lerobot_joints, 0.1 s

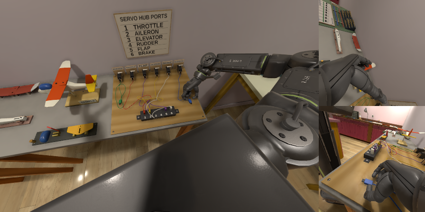R joints 82 82 -107 104 -48 71 119, 321 -311 9, -49 11 -87, 23 97 0, 13, tips 14 22 90, 14 58 92, 5 37 62, -8 34 55, -18 33 50. L joints -12 106 43 140 -111 60 -12, 461 210 361, 68 -69 -25, -56 -71 43, 81, tips 13 10 103, 18 -89 104, 3 -89 105, -11 -90 102, -24 -88 86. Torso joints 703. Base. Head -26 60. Camera 112 -29 490, 44 -21 -87, -43 -90 0
{"right_j1.pos": 81.6, "right_j2.pos": 81.7, "right_j3.pos": -106.7, "right_j4.pos": 104.1, "right_j5.pos": -48.3, "right_j6.pos": 71.1, "right_j7.pos": 118.6, "right_grip.pos": 16, "right_thumb_x.pos": 14.2, "right_thumb_y.pos": 21.6, "right_thumb_z.pos": 90.4, "right_index_x.pos": 14.3, "right_index_y.pos": 57.6, "right_index_z.pos": 91.7, "right_middle_x.pos": 5.2, "right_middle_y.pos": 36.5, "right_middle_z.pos": 62.1, "right_ring_x.pos": -8.4, "right_ring_y.pos": 33.8, "right_ring_z.pos": 55.2, "right_little_x.pos": -18.2, "right_little_y.pos": 32.9, "right_little_z.pos": 49.8, "left_j1.pos": -12.3, "left_j2.pos": 106.4, "left_j3.pos": 42.5, "left_j4.pos": 140.5, "left_j5.pos": -110.8, "left_j6.pos": 59.6, "left_j7.pos": -12.4, "left_grip.pos": 100, "left_thumb_x.pos": 12.6, "left_thumb_y.pos": 10.3, "left_thumb_z.pos": 103.3, "left_index_x.pos": 17.8, "left_index_y.pos": -89.0, "left_index_z.pos": 104.3, "left_middle_x.pos": 3.3, "left_middle_y.pos": -89.5, "left_middle_z.pos": 105.3, "left_ring_x.pos": -10.6, "left_ring_y.pos": -90.1, "left_ring_z.pos": 102.1, "left_little_x.pos": -23.7, "left_little_y.pos": -87.9, "left_little_z.pos": 85.7, "t1.pos": 703.1, "forward.pos": 0.0, "left.pos": 0.0, "turn_left.pos": 0.0, "pan.pos": -25.6, "tilt.pos": 60.3}

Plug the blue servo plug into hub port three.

{"right_j1.pos": 80.4, "right_j2.pos": 81.4, "right_j3.pos": -107.3, "right_j4.pos": 104.1, "right_j5.pos": -48.4, "right_j6.pos": 69.3, "right_j7.pos": 117.9, "right_grip.pos": 16, "right_thumb_x.pos": 14.3, "right_thumb_y.pos": 21.8, "right_thumb_z.pos": 90.8, "right_index_x.pos": 14.3, "right_index_y.pos": 57.0, "right_index_z.pos": 92.0, "right_middle_x.pos": 5.5, "right_middle_y.pos": 36.6, "right_middle_z.pos": 62.7, "right_ring_x.pos": -8.4, "right_ring_y.pos": 33.8, "right_ring_z.pos": 55.8, "right_little_x.pos": -18.1, "right_little_y.pos": 32.9, "right_little_z.pos": 50.2, "left_j1.pos": -12.3, "left_j2.pos": 106.4, "left_j3.pos": 42.5, "left_j4.pos": 140.4, "left_j5.pos": -110.8, "left_j6.pos": 59.6, "left_j7.pos": -12.4, "left_grip.pos": 100, "left_thumb_x.pos": 12.6, "left_thumb_y.pos": 10.3, "left_thumb_z.pos": 103.3, "left_index_x.pos": 17.8, "left_index_y.pos": -89.0, "left_index_z.pos": 104.3, "left_middle_x.pos": 3.3, "left_middle_y.pos": -89.5, "left_middle_z.pos": 105.3, "left_ring_x.pos": -10.6, "left_ring_y.pos": -90.1, "left_ring_z.pos": 102.1, "left_little_x.pos": -23.7, "left_little_y.pos": -87.9, "left_little_z.pos": 85.7, "t1.pos": 703.1, "forward.pos": 0.1, "left.pos": -0.1, "turn_left.pos": 0.0, "pan.pos": -25.5, "tilt.pos": 60.2}
